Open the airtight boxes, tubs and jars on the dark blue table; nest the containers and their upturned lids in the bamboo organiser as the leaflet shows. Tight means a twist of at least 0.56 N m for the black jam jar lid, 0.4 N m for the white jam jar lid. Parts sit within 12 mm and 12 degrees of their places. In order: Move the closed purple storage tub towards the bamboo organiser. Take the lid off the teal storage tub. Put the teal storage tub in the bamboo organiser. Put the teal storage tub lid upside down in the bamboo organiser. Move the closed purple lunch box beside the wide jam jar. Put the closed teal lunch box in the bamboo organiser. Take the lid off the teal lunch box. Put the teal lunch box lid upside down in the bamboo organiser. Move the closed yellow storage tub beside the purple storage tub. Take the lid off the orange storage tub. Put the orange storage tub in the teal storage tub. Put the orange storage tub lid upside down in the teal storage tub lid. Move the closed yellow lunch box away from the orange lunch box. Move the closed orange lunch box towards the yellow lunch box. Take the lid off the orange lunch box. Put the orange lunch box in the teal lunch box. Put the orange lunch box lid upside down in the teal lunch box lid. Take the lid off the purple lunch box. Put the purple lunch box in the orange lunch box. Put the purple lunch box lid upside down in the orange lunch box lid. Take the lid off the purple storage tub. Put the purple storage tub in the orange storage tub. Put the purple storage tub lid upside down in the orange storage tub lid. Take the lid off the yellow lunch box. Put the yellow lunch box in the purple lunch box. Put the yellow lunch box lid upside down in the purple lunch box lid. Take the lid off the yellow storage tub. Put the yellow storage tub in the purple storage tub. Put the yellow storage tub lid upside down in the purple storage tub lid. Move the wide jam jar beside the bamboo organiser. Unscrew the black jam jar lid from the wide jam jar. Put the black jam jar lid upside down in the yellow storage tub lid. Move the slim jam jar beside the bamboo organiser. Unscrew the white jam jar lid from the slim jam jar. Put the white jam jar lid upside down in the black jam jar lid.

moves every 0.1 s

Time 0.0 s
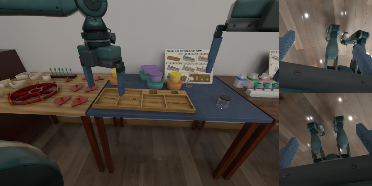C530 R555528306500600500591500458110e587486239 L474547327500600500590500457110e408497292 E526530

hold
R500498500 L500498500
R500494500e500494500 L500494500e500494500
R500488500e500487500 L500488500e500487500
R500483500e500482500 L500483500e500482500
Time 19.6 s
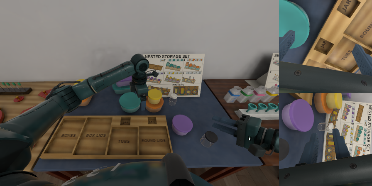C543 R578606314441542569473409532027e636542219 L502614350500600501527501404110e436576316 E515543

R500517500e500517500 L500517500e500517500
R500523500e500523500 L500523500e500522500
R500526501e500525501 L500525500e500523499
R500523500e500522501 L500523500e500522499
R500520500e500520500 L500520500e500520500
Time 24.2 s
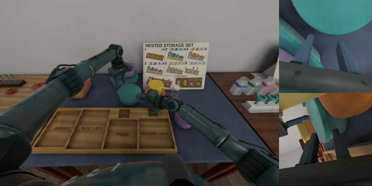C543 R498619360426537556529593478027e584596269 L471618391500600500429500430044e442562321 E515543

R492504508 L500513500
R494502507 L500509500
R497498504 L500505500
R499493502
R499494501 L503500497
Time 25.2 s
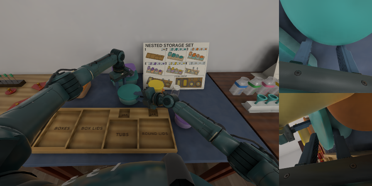C543 R495618365426539555530592476028e579594273 L472622389498600502430500429044e439565320 E515543

R491494506494500504500 L513502493
R490493506489499506500
R490493506487499507500
R489492506488499507500
R492494503496501504500 L511501495
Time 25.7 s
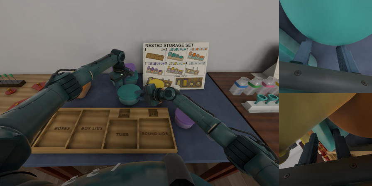C543 R496618366424547544527586456029e577590277 L472623388497600502430499429044e439566320 E515543

R494495499507504501500e505503496 L509501497
R497498498514506499500e510507491 L507501499
R498501498516507498500 L503501502
R498501499514508498500 L498501506
R499499501510508498500 L492500510500500499500
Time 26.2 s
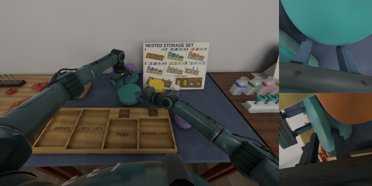C543 R496618365431540561526592470027e581594272 L473623390499600500429500430044e441565321 E515543

R499492502506505499500 L491499510
R497483503 L494500506
R496486504 L500500500
R496497505500500500473 L505500496
R497502503 L505500495
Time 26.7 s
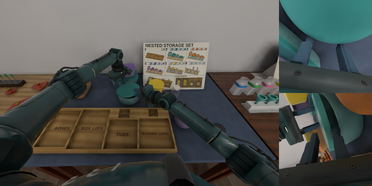C543 R494613366434537566526593474021e578595272 L471623391500600501429501430044e443564321 E515543

R498500501
R499500500
L500500500
R500499500 L498497503
R500494500500500500500 L495493506
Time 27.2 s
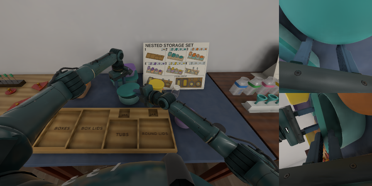C543 R494613367434536566525593475011e578596272 L471622391500600501429500430044e443564321 E515543

R499486501501500501500 L495491505
R499482501501500502500 L497491503
R499480502502500502500 L497488502
R499485501 L497484502
R499492500501500501500 L498485502
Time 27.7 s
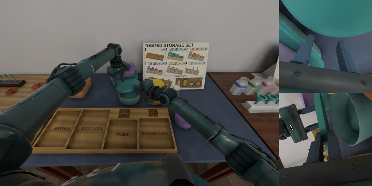C543 R494604367433533567523594477010e578594273 L469616393500600501429500430044e443560322 E515543

R500497500 L499489502
L499494501
L500498500
hold
hold
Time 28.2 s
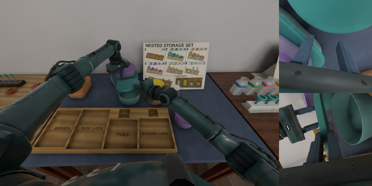C543 R494604367433532567523595477010e578595273 L469613394500600501429500430044e443559322 E515543

R504496498501501500500
R510491495502503501500 L501500499
R520486489503506503500 L505499495
R531483483505508504500 L511498489500500500539
R541483477507511504500e519523462 L521498478e483507497
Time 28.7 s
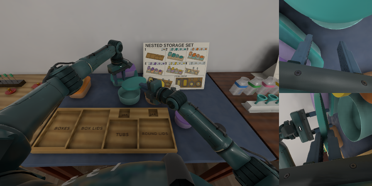C543 R505597361439525575516597481010e583600265 L473612390500600501429501430053e440560322 E515543

R548484473508513505500 L529499469
R552487471509514506500 L530503467
R553490471510514506500 L527506472
R549492473509513506500 L518506481
R542493476508511505500 L509505491
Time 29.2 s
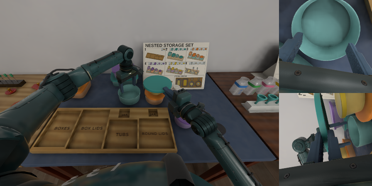C543 R533591346459506591503600494010e589613236 L486614376499600501429500430083e435566320 E515543

R531495483506509503500 L503503497
R520497490504506502500 L501501499
R510499495
hold
R500500500500500501500
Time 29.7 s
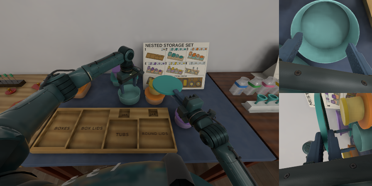C543 R541590342465501594500600499010e588615225 L486615375500600501429500430083e435566319 E515543

hold
hold
hold
L500500501
hold
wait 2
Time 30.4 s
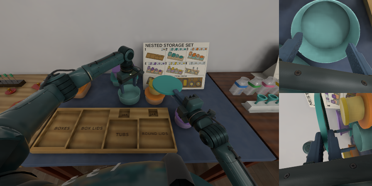C543 R540590342465501594500600499010e588615225 L486615376500600501429500430083e435566320 E515543

L501505500
L501511499
L500518499
L500522500500500499500
L501523500
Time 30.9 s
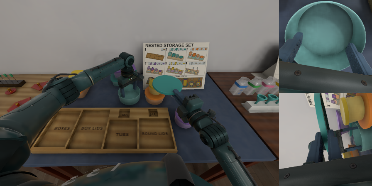C543 R540590342465501594500600499010e588615225 L486623376501600501429501430083e436569319 E515543

L500520500
L500514499
L500507500500500500527
L500503500
L500502500
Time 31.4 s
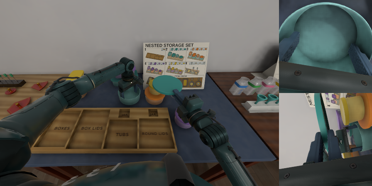C543 R540590342465501594500600499010e588615225 L486629376501600501429501430096e437572318 E515543

hold
hold
hold
hold
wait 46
R500499500502500494500 L500496498
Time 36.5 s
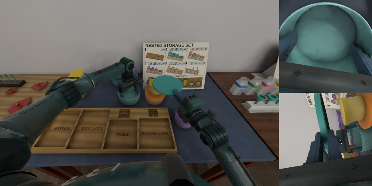C543 R540590342465501594501600499010e588615225 L486628375500600500429501430100e437572318 E515543

R500497500505500486500 L500490495
R500495500509500476500 L499482487
R500493500513499467500e522487509 L499478476
R500491500515499460500e527483512 L497480462
R500491500516499456500e527482513 L496484451
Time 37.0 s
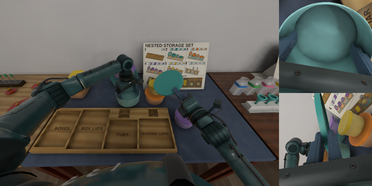C543 R540586342465501594556580520010e597610229 L485619362500600501429501430100e427572316 E515543

R499491500517499454500e526480514 L495489444
R500492500518500454500e525478514 L496494441
R500494500518500454500e523478513 L496498439
R500496500517499454500 L495499439
R500499500517500454500 L495500441e481503488
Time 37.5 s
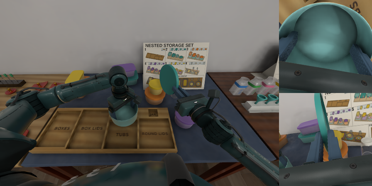C543 R540583342465500594594497535010e610598237 L483617329501600502429502430100e412575308 E515543

R500503500517500454500 L496502445
R500506500517500454500 L497504456
R500508500517500454500 L498506469
R500509500517500454500 L499507482
R500509500517500455500e509483509 L500506492
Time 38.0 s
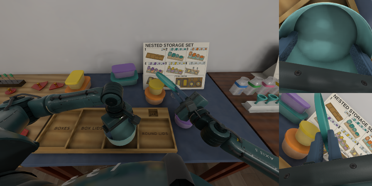C543 R540586342465499594552417519010e617589242 L481620311501600501429501430100e407577303 E515543

R500508500516500458500e508483509 L500503498
R501507500514500463500
R500506500510500473500
R500504500506500483500
R500501500503500492500
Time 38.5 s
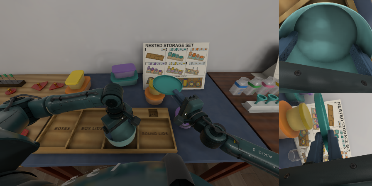C543 R540590341465499594502400500010e619583245 L481620311501600501429501430100e407578303 E515543

R500500500
hold
R500500500500500500500
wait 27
L500505501
L500511501
